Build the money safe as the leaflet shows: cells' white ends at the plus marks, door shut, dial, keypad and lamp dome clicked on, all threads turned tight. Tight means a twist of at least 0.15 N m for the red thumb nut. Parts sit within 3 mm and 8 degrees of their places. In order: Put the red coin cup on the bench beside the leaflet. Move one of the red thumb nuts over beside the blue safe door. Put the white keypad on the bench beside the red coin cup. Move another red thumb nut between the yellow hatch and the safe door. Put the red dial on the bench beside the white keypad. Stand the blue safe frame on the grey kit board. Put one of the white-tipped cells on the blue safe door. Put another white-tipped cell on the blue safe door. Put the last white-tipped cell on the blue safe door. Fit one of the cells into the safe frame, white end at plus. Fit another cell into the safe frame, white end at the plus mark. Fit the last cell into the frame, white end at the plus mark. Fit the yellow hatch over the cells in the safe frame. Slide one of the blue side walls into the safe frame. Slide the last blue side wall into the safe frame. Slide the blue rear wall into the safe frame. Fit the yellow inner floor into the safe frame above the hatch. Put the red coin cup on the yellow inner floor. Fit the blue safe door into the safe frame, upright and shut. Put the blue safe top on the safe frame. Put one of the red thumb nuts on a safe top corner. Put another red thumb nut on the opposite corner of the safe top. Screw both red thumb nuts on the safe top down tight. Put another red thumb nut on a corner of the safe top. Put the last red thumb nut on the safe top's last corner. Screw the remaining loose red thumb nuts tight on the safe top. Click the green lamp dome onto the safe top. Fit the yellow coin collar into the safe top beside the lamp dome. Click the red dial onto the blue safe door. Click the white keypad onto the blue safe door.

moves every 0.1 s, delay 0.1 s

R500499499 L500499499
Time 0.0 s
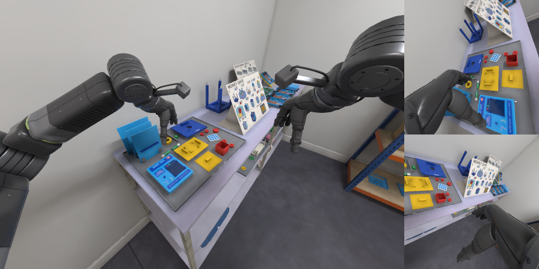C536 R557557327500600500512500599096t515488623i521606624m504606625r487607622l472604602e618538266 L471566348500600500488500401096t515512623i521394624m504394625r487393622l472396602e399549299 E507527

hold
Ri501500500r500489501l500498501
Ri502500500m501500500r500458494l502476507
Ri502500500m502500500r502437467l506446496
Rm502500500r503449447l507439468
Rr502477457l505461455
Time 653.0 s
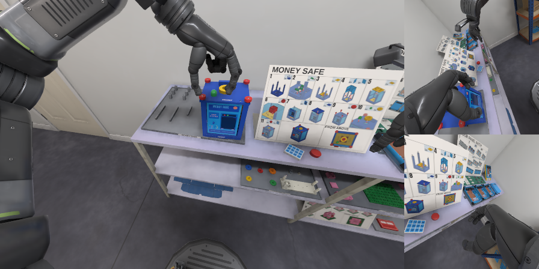C546 R604564300500600500595500532047t515516624i524578626m506578625r490540566l479539559e629526232 L506541326502600500400502492056t515489624i524418625m506418625r490460566l479461559e412523306 E512538

hold
R502515513e497496506
R505531526e495498515
R507542534500501500500e494502523
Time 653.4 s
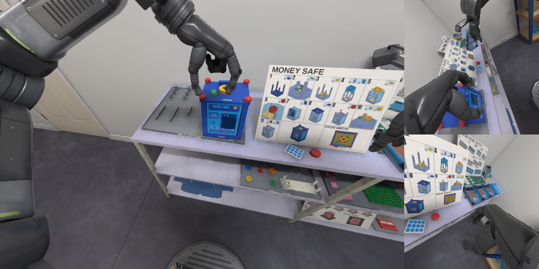C546 R604565302500600500595500532047t515516624i524578626m506578625r490540566l479539559e629525233 L506541326502600500400502492056t515489624i524418625m506418625r490460566l479461559e412523306 E512538

R507543536 L499499499
R507542536
R507542535
R506542534501501500500
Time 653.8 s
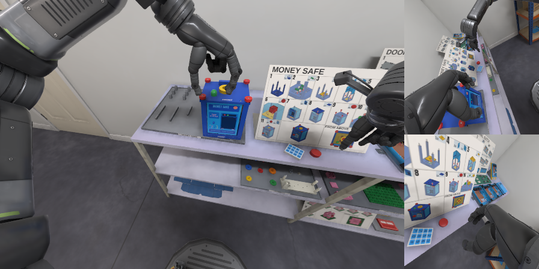C546 R607582315500600499595500531047t515516624i524578626m506578625r490540566l479539559e626527242 L506541326502600500400502492056t515489624i524418625m506418625r490460566l479461559e412523306 E512538

R506542533
R504537526
R503530517
R501520508
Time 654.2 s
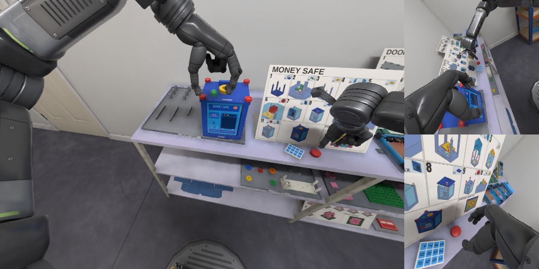C546 R610598328500600499595500530047t515516624i524578626m506578625r490540566l479539559e623533253 L506541326502600500400502492056t515489624i524418625m506418625r490460566l479461559e412523306 E512538

R500510503
R500503500
hold
hold
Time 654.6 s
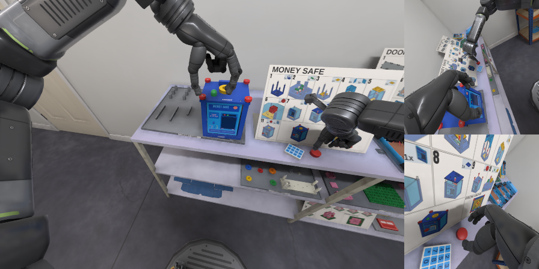C546 R610604330500600499595500530047t515516624i524578626m506578625r490540566l479539559e623536255 L506541326503600500400503492056t515489624i524418625m506418625r490460566l479461559e412523306 E512538

hold
R498510499
R498521498501500500500
R498526498
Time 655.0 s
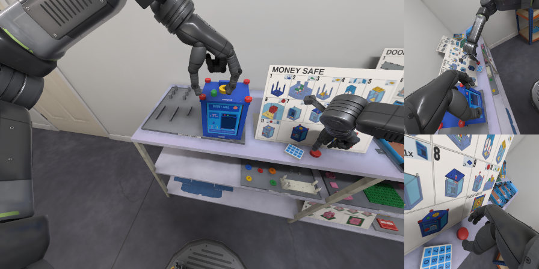C546 R610606330500600500595500530047t515516624i524578626m506578625r490540566l479539559e623536255 L506541326503600500400503492056t515489624i524418625m506418625r490460566l479461559e412523306 E512538

R499521499
R499511499
R499503499
hold
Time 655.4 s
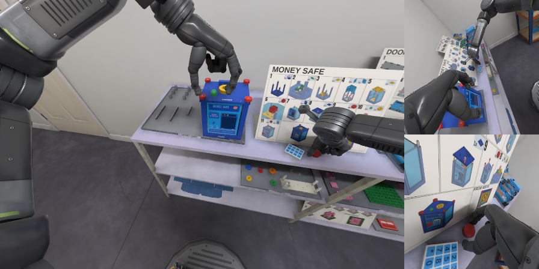C546 R610614330500600500595500530047t515516624i524578626m506578625r490540566l479539559e623540256 L506541326502600500400502492056t515489624i524418625m506418625r490460566l479461559e412523306 E512538

Rt500503500i500496500m500497500
Rt500506500i500494500m500495500
Ri500494500m500495500
Rt500505500i500494500m500495500
Rt500504500i500494500m500495500
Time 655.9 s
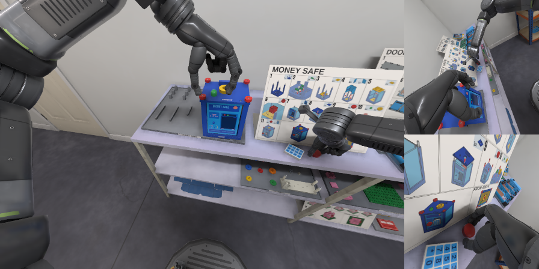C546 R610614330500600500595500530038t515520624i524572626m506574625r490540566l479539559e623540257 L506541326503600500400503492056t515489624i524418625m506418625r490460566l479461559e412523306 E512538

Rt500504500i500493500m500495500
Rt500499500i500498500m500495500
Rm500495500
Rt501509498i499494498m500498499r500500499
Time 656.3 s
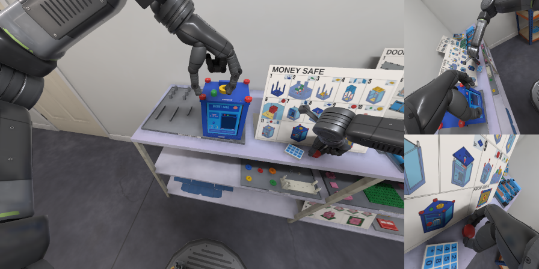C546 R610614330500600500595500530032t515522625i524568626m506569626r490540566l479539559e623540257 L506541326503600500400503492056t515489624i524418625m506418625r490460566l479461559e412523306 E512538

Rt501518496i499491497m500496498r500500497l500500498
hold
Rm500495498r500500497l501500497
Rt502515497i498491498r500500497
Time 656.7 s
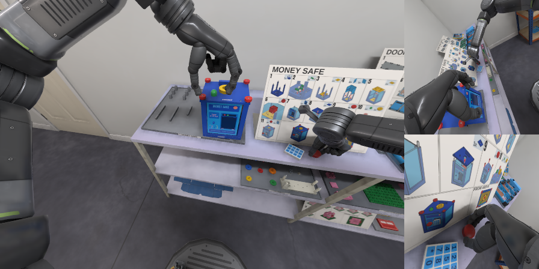C546 R610614330500600500595500530029t514523624i524566625m506568625r490540564l479539558e623540257 L506541326503600500400503492056t515489624i524418625m506418625r490460566l479461559e412523306 E512538

R500495499r500500497l501501497
R499491499r500500497e499495500
R499480499e499489498
R499471498r500500497l500500498
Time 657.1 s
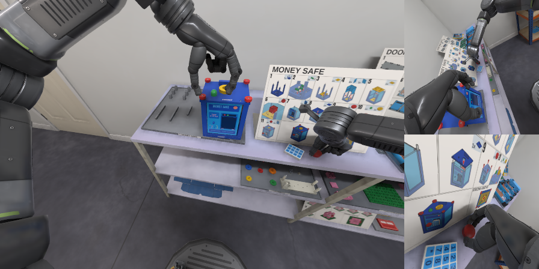C546 R610612330500600500595500530029t514523624i524566626m506568625r490540560l479540554e623538256 L506541326502600500400502492056t515489624i524418625m506418625r490460566l479461559e412523306 E512538

R499467497
R499470497
R499479498r499501498l500501498
R499488499
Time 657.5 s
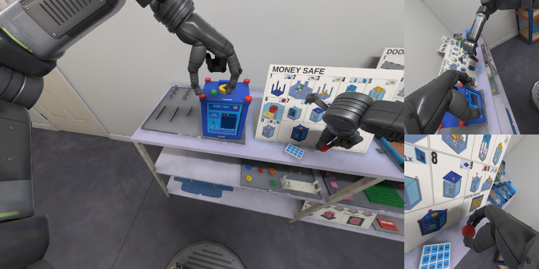C546 R610601329500600501595500530029t514523624i524566626m506568625r491540558l479540553e623535254 L506541326503600500400503492056t515489624i524418625m506418625r490460566l479461559e412522306 E512538

hold
Rt503515497r500502499l500501499
hold
hold
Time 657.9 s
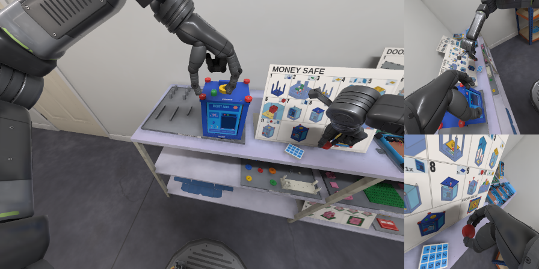C546 R610599329500600500595500530029t515523624i524566626m506568625r490541556l479541551e623534253 L506541326502600500400503492056t515489624i524418625m506418625r490460566l479461559e412522306 E512538

R490475500496494494500 L499501509500498500500t500498500i500501500m500501500
R480452502492488489500e483471512 L499503519500497500500t500494500i500503500m500503500r500500499l500500499
R472436503490484485500t501516496m500494498 L499506525500496500500t500498500i500502500m500502500r499500500l500500501
R472438502490484484500t501518496i499490498 L498506525500496500500t500495500i500505500m500505500
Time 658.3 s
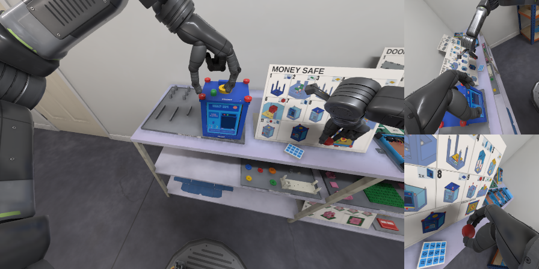C546 R606590330507600496593495537029t516523624i524566626m506568625r490543556l478542551e620529255 L506541329502600500401502490053t515487624i524419625m506419625r490460566l479461559e412523306 E512538

R470442502489483483500t501519495i498489497m499493497 L499506525500496500500t500496500i500505500m500505500l500500501
R468447502487481482500t502520495m499492497e469467515 L500505525500496500500i500505500m500505500
R464459502486479480500 L500506525500496500500t500496500i500505500m500505500r501500500
R461470502485477478500m500493498 L500505525501496500500t500496500i500505500m500505500
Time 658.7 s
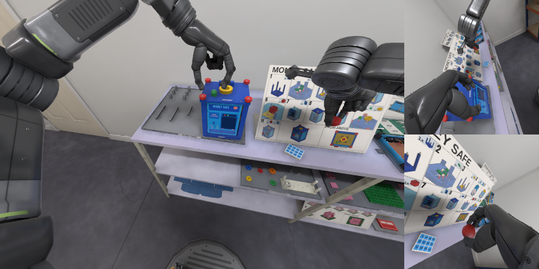C546 R596568331531594485579483559029t515524624i524566626m506568625r490543556l478542551e611516261 L506544340502600500401502485043t515482624i524425625m506424625r489460566l479461560e416525308 E512538

R460482501484475477500t502516496i499490497m500494498 L500506525501496500500t500496500i500505500m500505500
R460489501484475477500t502514497i499491498m500495499 L500505525500496500500t500494500i500505500m500505500e509501503
R459495501484474476500 L500505524500496500500t500496500i500505500m500505500
R456499500483472475500t501515497e461486515 L501505524500496500500t500494500i500505500m500505500
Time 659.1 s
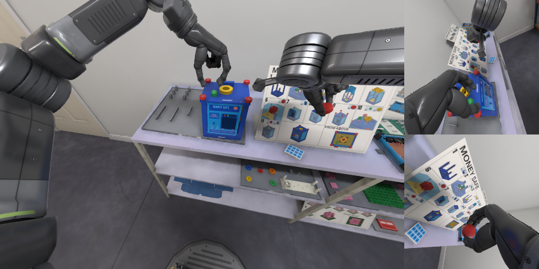C546 R583559331563576483549479585029t515523624i524566626m506568625r490543556l478542551e598508267 L506547350502600500402502479032t515478624i524431625m506431625r490460566l479461560e419527310 E512538

R454502500482471474500e460488514 L500505525501496500500i500505500m500505500
R455502500481471473500e462490512 L500505525500496500500t500493500i500505500m500505500
R455503499481471473500e463491510 L500505525500496500500t500496500i500505500m500505500
R457503498482471473500t502516496e465491506 L501506524500496500500t500496500i500505500m500506500
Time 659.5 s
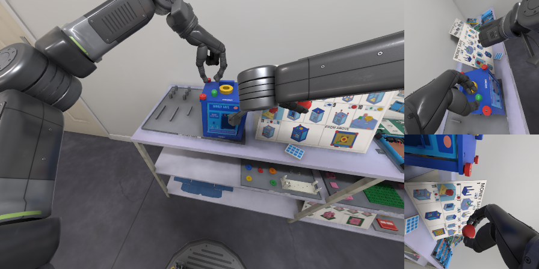C546 R566558333589546497507492599029t515523624i524566626m506568625r490543556l478542551e583503272 L506549360502600499403502474019t515471624i524437625m506437626r490460566l479461560e424527312 E512538

R458503498482471474500t502518496i498490497m500493498e468491503 L501506522501496500500t500495500i500505500m500506500
R458503497481470474500t502520495i498489497m500492497e472492501 L501508520501496501500i500505500m500506500
R458502497481470473500i498488496e479495502 L501513517t500495500i500506500m500506500
R459503497481471473500t502520494e488501504 L502518512500498500500t500495500i500506500m500506500
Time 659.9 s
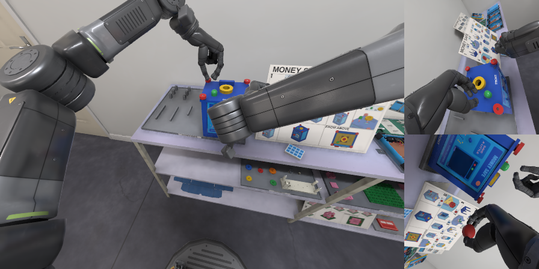C546 R549558333595514527470522593029t515524624i524566626m506568625r490543556l478542551e570499274 L506552369502600499405502469007t515466625i524443626m506444626r490460566l479461560e430528313 E512538

R462504498482472474500e496507507 L501520507t500495500
R464505499483473475500e499508507 L501519502t500495500
R466507499484474477500 L501512499t500498499i500502499m500501499
R468513498484475478500e497508507 L501506498t500494498i499504499m500503498r500500499l500500499
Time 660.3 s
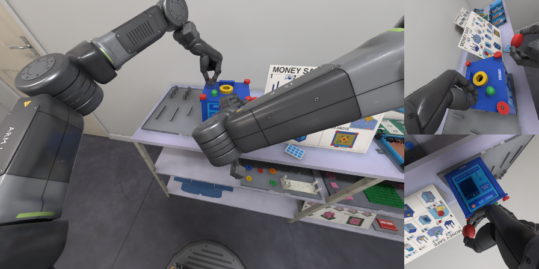C546 R533559334579493561453556568028t514524624i524566625m506567625r490543556l478542551e566500276 L507560373502600499405502467000t516460625i524449626m506450626r490460566l479461560e431532315 E512538

R468522498484475477500e496513511 L500501498t500490496i498506498m500505497r500500497l500500497
R468533499484475477500e494518515 Ll501500497
R470545500485476478500e494530522 L501500499t500496499i500502499m500501499r500500497
R474552500487478481500e500546528 Lt500497499i500501499r500500497l501499498
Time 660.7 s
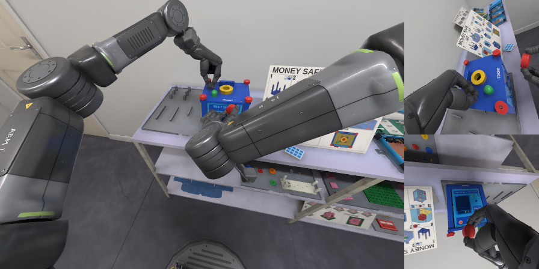C546 R519568335551489585457582537028t514524624i524566625m506567625r490543556l478542551e564505280 L507562373502600499405502467000t515458624i523451625m507451625r490460564l479461557e430533315 E512538

R478555501488481483500e504554529 Ll500500498
R482550505489483485500e503552524 Lr499499498l500499498
R489534513493488490500e508541515
R497519519496493495500
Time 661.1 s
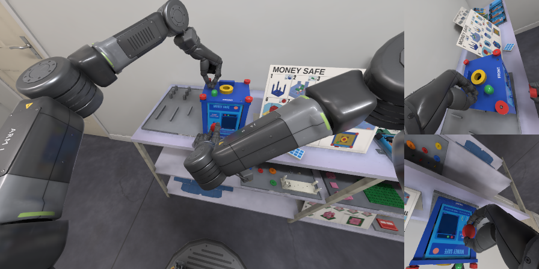C546 R508588337525495597472595512028t514524624i524566625m506567625r490543556l478542551e563523290 L507562373502600499405502467000t515459624i524450625m507450625r490460561l479460555e430533315 E512538

R503505522499498498500
R504501519t501514497i499492498m501495499e508511502
R503499512e509512502
R502499507e509513502
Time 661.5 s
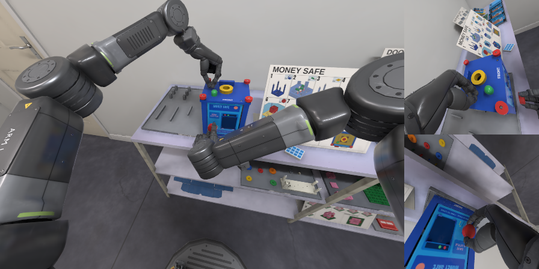C546 R508593345519497598477597507028t514524624i524566626m506568625r490543556l478542551e566530292 L507562373502600499405502467000t515459624i524450625m507450625r490459561l479460555e430533315 E512538

Rm500495498
hold
hold
hold
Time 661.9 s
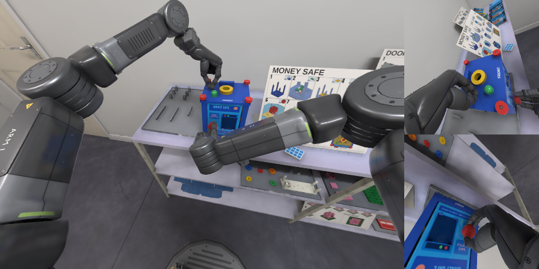C546 R508594347519498598477597507029t514523624i524566626m506568625r490543556l478542551e568534293 L507562373502600499405502467000t515459624i524450625m507450625r490459561l479460555e430533315 E512538

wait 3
R503499499 L502498498
Rt503515497
hold
hold
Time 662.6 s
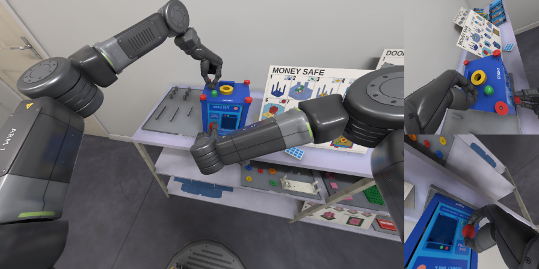C546 R508594347519498598477597507029t514523624i524566626m506568625r490543556l478542551e569534292 L507562373502600499405502467000t515459624i524450625m507450625r490459561l479460555e430533315 E512538

hold
R502499501502498500500
R503499503504496499500
R503499503503496499500
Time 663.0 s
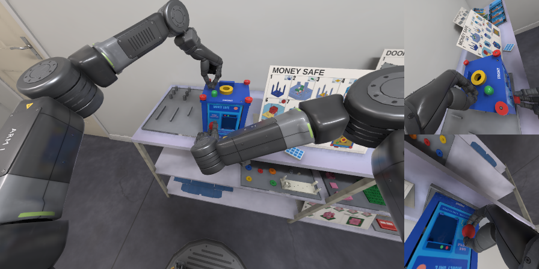C546 R509594348518496598477597508029t515523624i524566626m506568625r490543556l478542551e569534292 L507562373502600499405502467000t515459624i524450625m507450625r490459561l479460555e430533315 E512538

R502499503
hold
R501499501
R501498500
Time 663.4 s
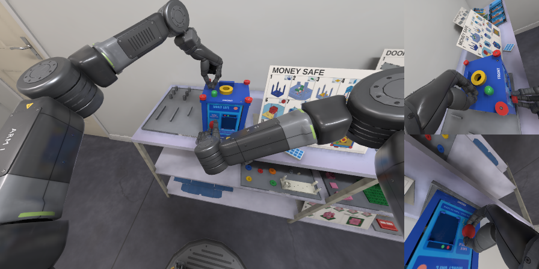C546 R509594349515494599477597509029t515523624i524566626m506568625r490543556l478542551e570534292 L507562373502600499405502467000t515459624i524450625m507450625r490459561l479460555e430533315 E512538

hold
hold
R500500500
R500500501
R501499501500501500500
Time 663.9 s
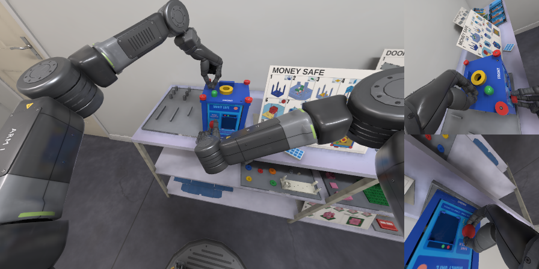C546 R509594349515494599477597509029t515523624i524566626m506568625r490543556l478542551e570534292 L507562373502600499405502467000t515459624i524450625m507450625r490459561l479460555e430533315 E512538

R501499502
R501499502500501501500
R501499502500501501500
R501499501
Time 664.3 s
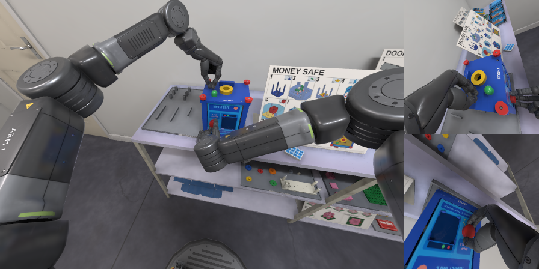C546 R509594351516494599477597509029t515523624i524566626m506568625r490543556l478542551e570534292 L507562373502600499405502467000t515459624i524450625m507450625r490459561l479460555e430533315 E512538

hold
R501499500
Rt501517496i499491498m500494498
Rt501516496m500495498
Rt502518495i498490497m500494498
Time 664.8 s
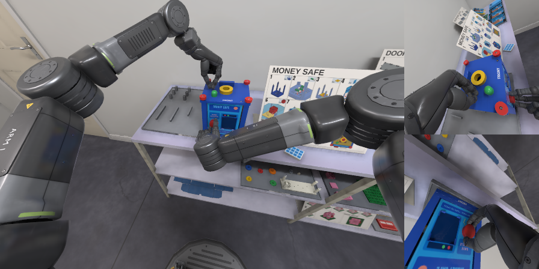C546 R509594351517494598477597510029t515523624i524566626m506568625r490543556l478542551e570534293 L507562373502600499405502467000t515459624i524450625m507450625r490459561l479460555e430533315 E512538

Rt502520495i498489497m499493498
Rt503521495m499492498
Rt501511498i499495499m500496499
Rt500499500i501500500m501500500
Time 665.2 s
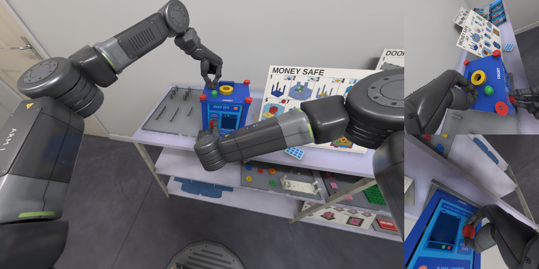C546 R509594351517494598477597510028t515523624i524566626m506567625r490543556l478542551e570534293 L507562373502600499405502467000t515459624i524450625m507450625r490459561l479460555e430533315 E512538

Ri500501500m501501500
Rt500499500i500502500m500502500
Rt500499500i500503500m500503500
Rt500498500i500504500m500503500
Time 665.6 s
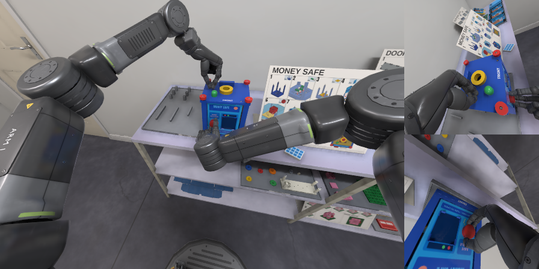C546 R509594351517494598477597509032t514521624i524567626m507569625r490543556l478542551e570534293 L507562373502600499405502467000t515459624i524450625m507450625r490459561l479460555e430533315 E512538

Rt501494500i500511500m500506500r500500503l500499503
Rt501495500i499512500r500499504
Rt501498500i499512500m500504500r500498507l501498506
Rt500501500l500499503
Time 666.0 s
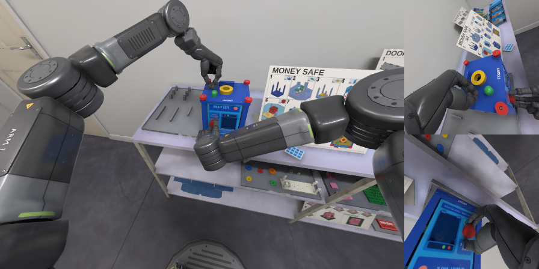C546 R509594351517494598477597509043t515516625i524574625m506575625r490542558l478541553e570534293 L507562373502600499405502467000t515459624i524450625m507450625r490459561l479460555e430533315 E512538

R500499496r500500503
R499499488500501500500r500500502l500500502
R498498485499501500500t500503500i500497500m500497500r500500503l501499504
R497497487498502500500i500496500
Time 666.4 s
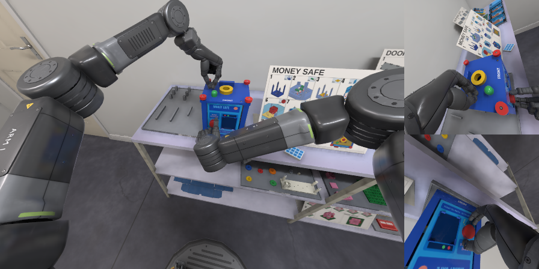C546 R509594350517495598477597509047t515517625i523581625m506576625r490541563l478540556e570534292 L507562373502600499405502467000t515459624i524450625m507450625r490459561l479460555e430533315 E512538

R498496492497503501500t500504500i500495500m500496500
R498497494497503501500i500495500
R499497497497502501500i500495500m500498500
Rt500501500i500495500
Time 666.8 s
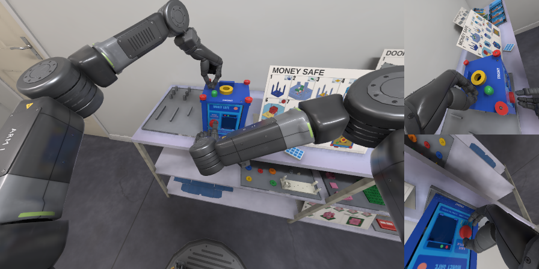C546 R508593346520498598476597507038t515521625i523576625m506572625r490541566l479539560e569534293 L507562373502600499405502467000t515459624i524450625m507450625r490459561l479460555e430533315 E512538

R500498499t500505499i500499500m500498500l500500499
Rt500501500i500499500m500500501l500501500
Ri500499500m500501500l500501500
Rm500501500l500500501
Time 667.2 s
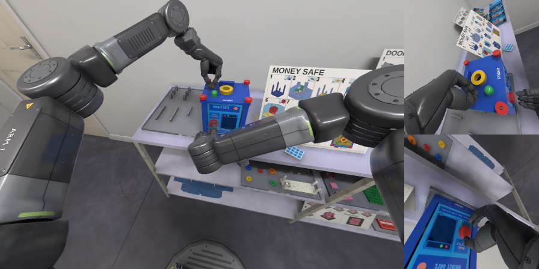C546 R508593346521500598476597505034t515523624i523572625m506571626r490541566l479539560e568533292 L507562373502600499405502467000t515459624i524450625m507450625r490459561l479460555e430533315 E512538

hold
Rt500503500i500498500m500497500
R501499499t500505499m500497499l500500499 L501502498501499500500
Rt501516497i500493499m500493498r500500497l501500497 L500505497
R501499500t500504500i500496500m500496500r500499500l501500500 L500508497
Rt500501501i500496500m500497501l500500501 L500509498
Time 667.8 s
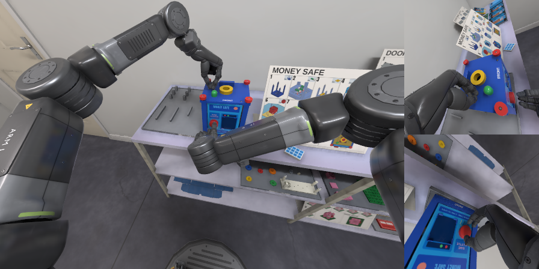C546 R508593346521500598476597505024t515529624i523568625m506568624r490541565l479539559e568533292 L507563373502600500406502467000t515459624i524450625m507450625r490459561l479460555e429534315 E512538

R501499500t499498501i500497500m500497501 L501510499
R502499500t500502500i500496500m500496500 L501513499500500501500t502483493i497509497m499508496l500500501
R502499501t500504500i500496500m500495500 L501514500t504469484i495516493m498515491l500500499
R502500502i500496500m500495500 Lt506462478i494519490m497518489r500499498
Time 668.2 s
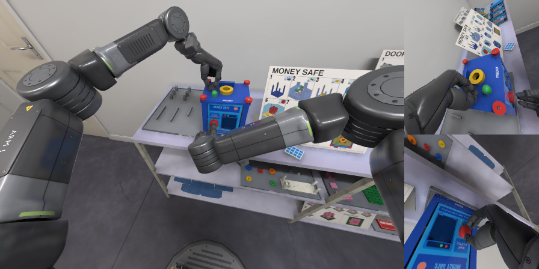C546 R508593347521500598476597506016t515532624i523563625m506562625r490540566l478539560e569534293 L507564373503600501406503466000t515457623i523451625m507451624r490459561l478460555e429535316 E512538

R501500502t500503500i500496500m500495500 Lt506464478r500499497l500499498
Rt500504500i500496500m500495500 Ll500499498
R500498502i500496500m500495500 Lt506467479r500499497l500499498
R501498505t500504500i500496500m500495500 Li494515492
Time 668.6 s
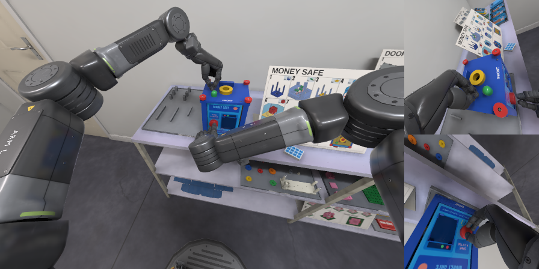C546 R508593347521500598476597505007t515535624i523558625m506557625r490540566l478539560e569534293 L508564374503600501406503466000t515453622i524454624m506452624r490458558l478459553e429535316 E512538

R502498508t500504500i500496500m500495500
R503499509500500499500t500504500i500495500
R503498510t499505500
R504498512t500512496i499495498m499495498r500501499l501500499
